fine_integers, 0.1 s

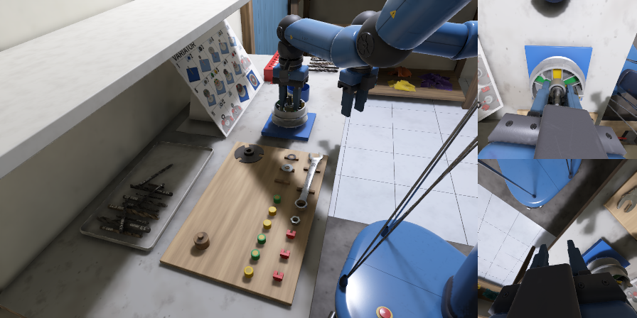R 334 -102 92, 0 0 -100, 49 87 0, 39. L 519 -73 82, 0 0 -100, -100 -6 0, 32. Base. Camera 164 693 544, 47 -62 -62, -84 -54 -9
33392,-10234,9190,7939,30360,-10,3942,51870,-7305,8187,-22795,21555,-20,3244,0,0,0

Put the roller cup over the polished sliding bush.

33524,-10279,9145,7941,30378,2,3942,51786,-7265,6665,-22807,21576,25,1922,-7,1,-1
